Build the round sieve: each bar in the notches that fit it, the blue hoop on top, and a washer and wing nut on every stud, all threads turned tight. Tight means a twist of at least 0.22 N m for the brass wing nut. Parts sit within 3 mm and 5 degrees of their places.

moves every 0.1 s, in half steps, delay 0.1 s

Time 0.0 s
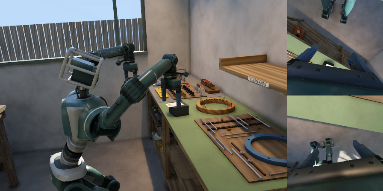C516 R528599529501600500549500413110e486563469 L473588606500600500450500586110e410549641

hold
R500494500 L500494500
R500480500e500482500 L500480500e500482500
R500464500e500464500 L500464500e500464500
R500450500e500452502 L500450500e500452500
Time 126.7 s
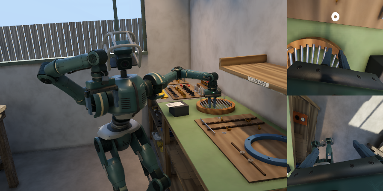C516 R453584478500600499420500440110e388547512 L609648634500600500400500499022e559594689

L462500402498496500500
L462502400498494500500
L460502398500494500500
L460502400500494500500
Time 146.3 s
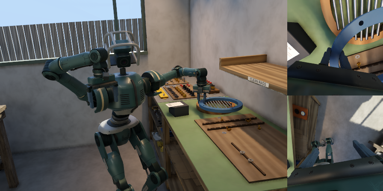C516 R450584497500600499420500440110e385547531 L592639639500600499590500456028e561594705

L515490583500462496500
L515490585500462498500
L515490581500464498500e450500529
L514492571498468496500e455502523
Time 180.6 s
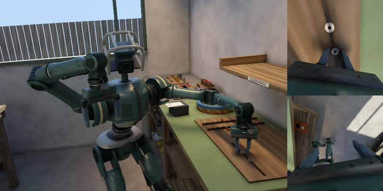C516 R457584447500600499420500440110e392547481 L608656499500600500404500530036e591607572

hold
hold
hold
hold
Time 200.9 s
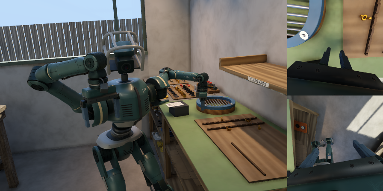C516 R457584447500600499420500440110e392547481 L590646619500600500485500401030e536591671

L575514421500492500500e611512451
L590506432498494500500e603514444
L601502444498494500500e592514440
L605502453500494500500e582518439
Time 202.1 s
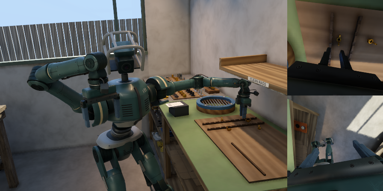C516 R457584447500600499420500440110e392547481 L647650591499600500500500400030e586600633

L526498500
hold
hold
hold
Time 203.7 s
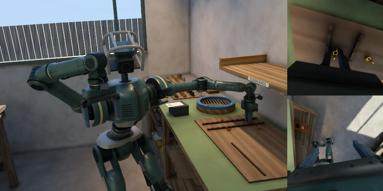C516 R457584447500600499420500440110e392547481 L654657590500600500514500401023e589603627

L500500500500500498477
hold
L500500502500500500500
hold
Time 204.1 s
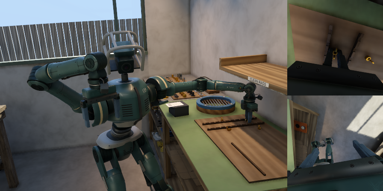C516 R457584447500600499420500440110e392547481 L654658590501600500514500401015e588603627

hold
hold
L496478500500498500500
L486460503500494500500
L459464513500484500500
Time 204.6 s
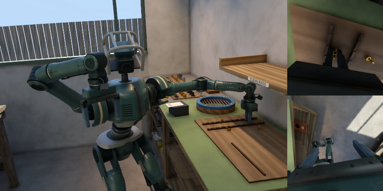C516 R457584447500600499420500440110e392547481 L653656590500600500514500401015e588602627

L431482522500474500500
L410492534498464502500
L398492542498458502500
L395492549500456502500e429476589
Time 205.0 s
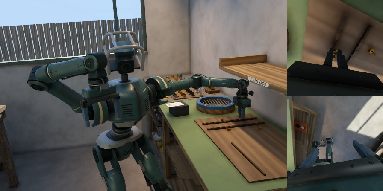C516 R457584447500600499420500440110e392547481 L641651594501600500531500405015e582599640

L395494555500456502500e423476581
L399496558498456502500e417480575
L404496566500456502500e412478568
L410488574500456502500e406480562
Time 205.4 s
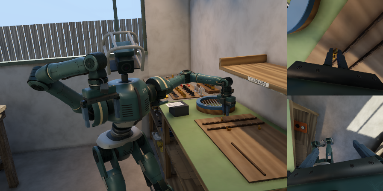C516 R457584447500600499420500440110e392547481 L620650605501600500558499419015e566594657

L423482581500456502500e401480554
L446474592498454502500e405482544
L472470598500454502500e422488531
L522476591500454502500e467494512
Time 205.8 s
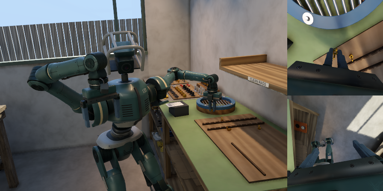C516 R457584447500600499420500440110e392547481 L604646621501600500581499441015e546590668

L563486576500452502500e512494495
L595494552500454500500e555500479
L608496531502456500500e576506467
L615494517502456500500e587510456
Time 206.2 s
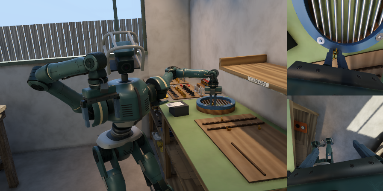C516 R457584447500600499420500440110e392547481 L613643637500600499596500471015e546589668

L615490507502458498500e595510446
L606490501502460498500e587516443
L590492496502466498500
L566498496500476500500
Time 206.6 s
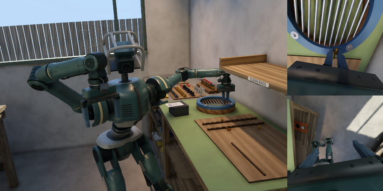C516 R457584447500600499420500440110e392547481 L636641639500600500600500501015e564591658

L542504495500484500500
L520504499
hold
L502500500
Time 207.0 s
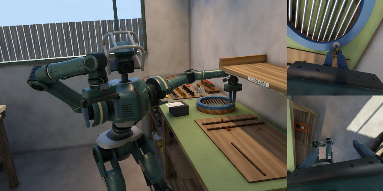C516 R457584447500600499420500440110e392547481 L646641639499600500599501514015e572594651

hold
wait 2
L499502508
L499506516
L499508522
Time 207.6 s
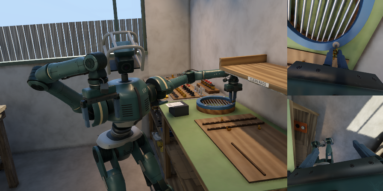C516 R457584447500600499420500440110e392547481 L646641639500600500599500514015e572594651

L499508518502500498500
L499506510
L498502502500500500500
L500502500
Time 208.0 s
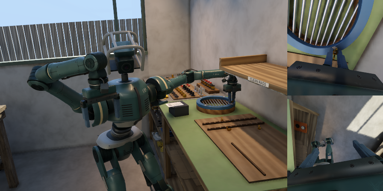C516 R457584447500600499420500440110e392547481 L646642643501600501599499514015e571593652

L500504500
L500508500
L500508500
hold
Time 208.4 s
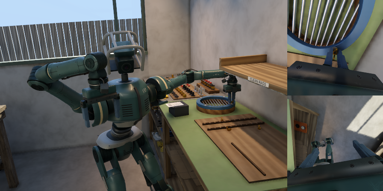C516 R457584447500600499420500440110e392547481 L645643643500600500599500514015e571593652

hold
hold
L502502500500516500500
L502502500500538500500
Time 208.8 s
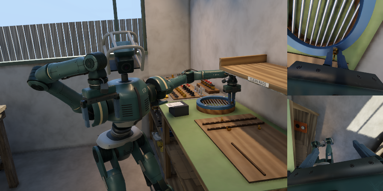C516 R457584447500600499420500440110e392547481 L645644643500600500599500513015e571593652

L502502500500572500500
L502502500502600500500
L502502500502614500500
L502502500502616500500e500506500
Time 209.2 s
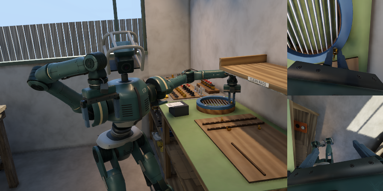C516 R457584447500600499420500440110e392547481 L646644643500600500591500459015e572593652

L502502498500616500500
L502502498500618500500
L502502498502618500500
L502502498502620500500
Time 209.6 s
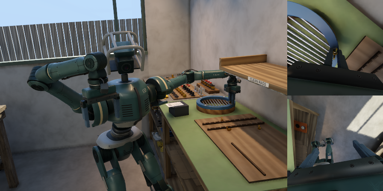C516 R457584447500600499420500440110e392547481 L646644643500600500531500405015e572594651

L502502498502618500500
L500500498500616500500e498506502
L500500498500618500500
L500498498502618500500
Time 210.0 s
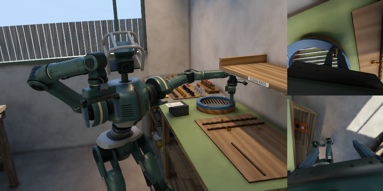C516 R457584447500600499420500440110e392547481 L646644643500600500450500413015e572594651

L500498498502618500500
L500496498500610500500
L500496498500572500500
hold
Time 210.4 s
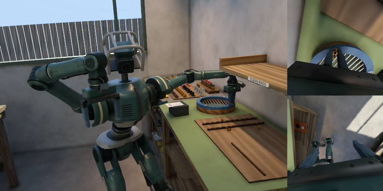C516 R457584447500600499420500440110e392547481 L645644642500600500403500474015e572593652

hold
hold
L500500500500500500500
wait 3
L500498498500452498531
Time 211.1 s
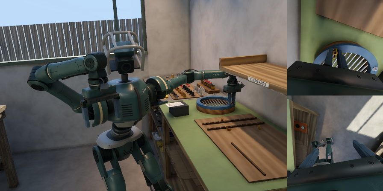C516 R457584447500600499420500440110e392547481 L645644642500600501402500480015e572593652

L500496498498406498500
L500498502498386500500
L500500502498386500500
L500500500500384500500e500504500
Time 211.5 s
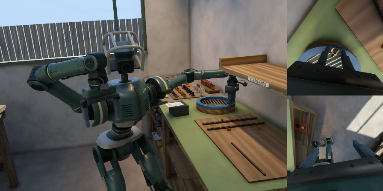C516 R457584447500600499420500440110e392547481 L646643642500600500432500426044e571593652

L500500502500382500500
L500500500498382500500
L500500502498382500500
L500500500498384500500
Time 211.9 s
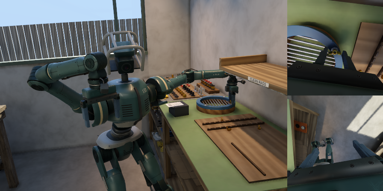C516 R457584447500600499420500440110e392547481 L646643642500600500510500400046e571593652

L500500502500384500500
L500500502500384500500e502504500
L498500500500392500460
L500500498498430500460
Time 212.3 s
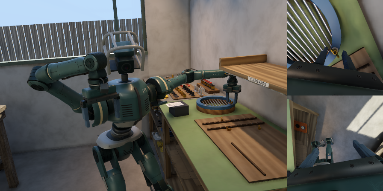C516 R457584447500600499420500440110e392547481 L646643643500600500579500439046e571592652

L500500500500472500460
L500500500500496500465
L500500500500508500500
L500500500500546500500
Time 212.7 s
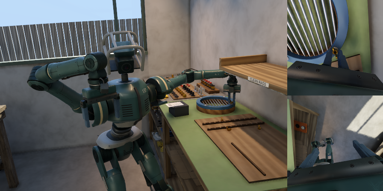C516 R457584447500600499420500440110e392547481 L645643643500600500590500457015e571592652

L500500500500590500500
L500500500502614500500
L500500500502616500500e502504500
L500500500502618500500
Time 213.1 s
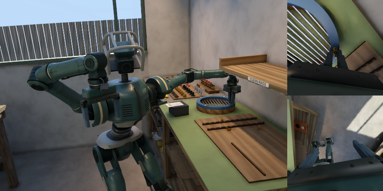C516 R457584447500600499420500440110e392547481 L645643643500600500549500413014e571592652

L500500500500618500500
L500500500500618500500
L500500500502616500500
L500500500502616500500e504506500
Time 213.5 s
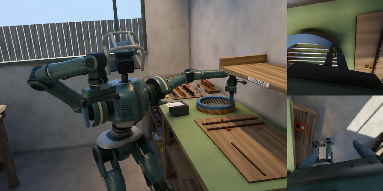C516 R457584447500600499420500440110e392547481 L645643643500600500467500405014e571592652

L500500500502618500500
L500500500502618500500
L500500500502618500500
L500500500500618500500
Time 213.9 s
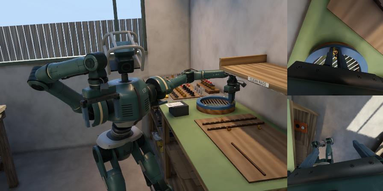C516 R457584447500600499420500440110e392547481 L645644643500600500408500460014e571593652

L500500498500610500500
L500500500500572500500
L500500500500530500500
hold
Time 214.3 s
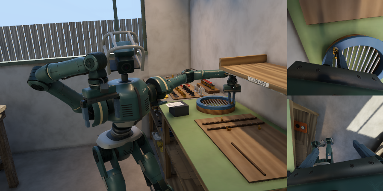C516 R457584447500600499420500440110e392547481 L645644643500600500402500522014e571592652

hold
L500500500500452500532e502506500
L500500498500406500500
L500500498500384500500
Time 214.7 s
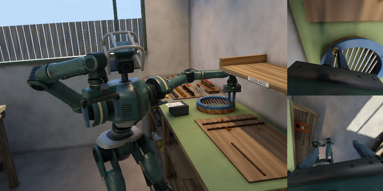C516 R457584447500600499420500440110e392547481 L645644643500600500400500502021e571593652

L500500500498382500500
L500500502498382500500
L500500502500382500500e500502500
L500500500500384500500
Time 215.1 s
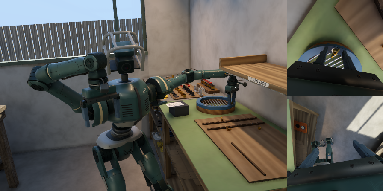C516 R457584447500600499420500440110e392547481 L645644643500600500431500427046e571592652

L500502498500382498500
L500502500500382498500
L500500500498382500500e500504500
L500500500498382500500
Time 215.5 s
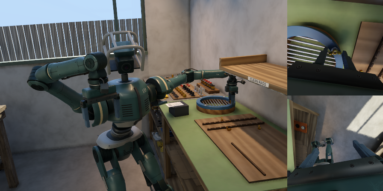C516 R457584447500600499420500440110e392547481 L645644643501600501508501400046e571592652

L500500500498382500500
L500500500500384500500
L500500500500390500460
L500500500500430500460
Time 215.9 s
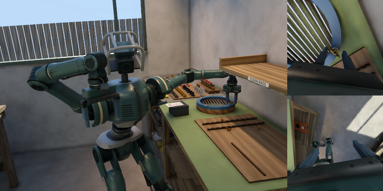C516 R457584447500600499420500440110e392547481 L645644643500600501579500439046e571592652

L500500500500472500460
L500500500500496500465
L500500500500508500500
L500500500500548500500e498508502
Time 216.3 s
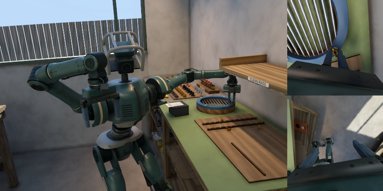C516 R457584447500600499420500440110e392547481 L645644643500600501590500457015e571592652

L500500500500590500500
L500500500500612500500
L500500500500616500500
L500500500500618500500
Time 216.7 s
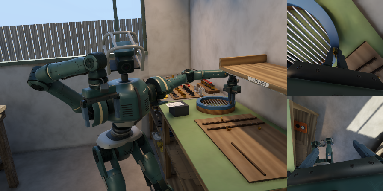C516 R457584447500600499420500440110e392547481 L645644643500600500548500412014e571593652

L500500500502618500500
L500500500502618500500e502506500
L500500500502616500500
L500500500502618500500
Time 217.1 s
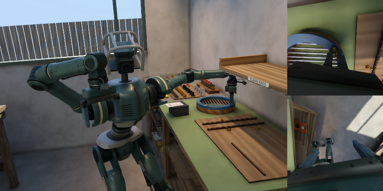C516 R457584447500600499420500440110e392547481 L645644643500600500467500406014e571592652

L500500500502618500500
L500500500502618500500
L500500500502618500500
L500500500502618500500e498506502
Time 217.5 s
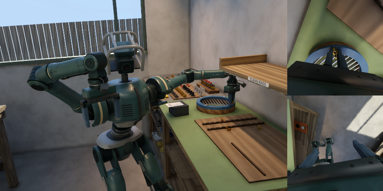C516 R457584447500600499420500440110e392547481 L645644643500600500408500461014e571592652

L500500500500610500500
L500500498500572500500
L500500498500530500500
hold
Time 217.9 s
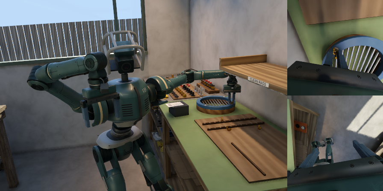C516 R457584447500600499420500440110e392547481 L645644643501600500402500522014e571593652

hold
L500500500500454500532
L500500500500406500500
L500500500498384500500
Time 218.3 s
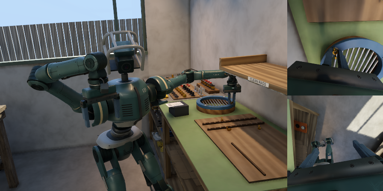C516 R457584447500600499420500440110e392547481 L645644643500600501400500502022e571593652

L500500500498384500500e500504500
L500500500498384500500
L500500500500382500500
L500500500500382500500
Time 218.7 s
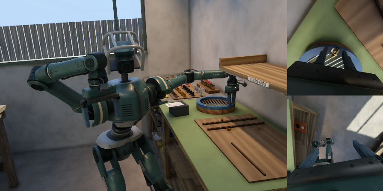C516 R457584447500600499420500440110e392547481 L645644642500600500431500428046e571593652

L500500500500380500500
L500500500498382500500
L500500500498382498500e500502502
L500500502500384500500
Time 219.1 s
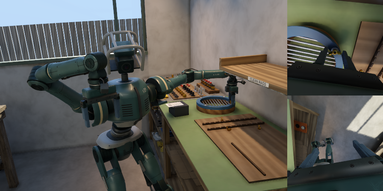C516 R457584447500600499420500440110e392547481 L645644643500600500508500400046e571592652

L500500500500382500500
L500500500500382500500
L500500500500390500460e500502500
L500500500498430500460
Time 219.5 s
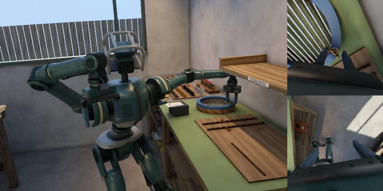C516 R457584447500600499420500440110e392547481 L645644643500600501579500438046e571592652

L500500500498472500460
L500500500500496500465
L500500500502508500500
L500500500500548500500
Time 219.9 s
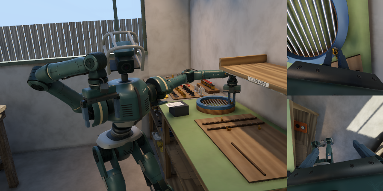C516 R457584447500600499420500440110e392547481 L645644643500600500590500456015e571593652

L500500500500590500500
L500500500500612500500
L500500500502616500500
L500500500502618500500e502504500
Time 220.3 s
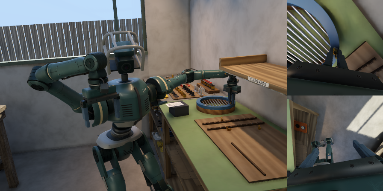C516 R457584447500600499420500440110e392547481 L645644643500600500548500412014e571592652

L500500500502618500500
L500500500500618500500
L500500500502618500500
L500500500502616500500e502504500
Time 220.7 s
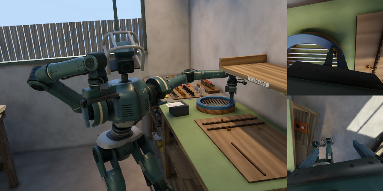C516 R457584447500600499420500440110e392547481 L645644643500600500467500406014e571592652

L500500500502618500500
L500500500500618500500
L500500500500618500500
L500500500502618500500
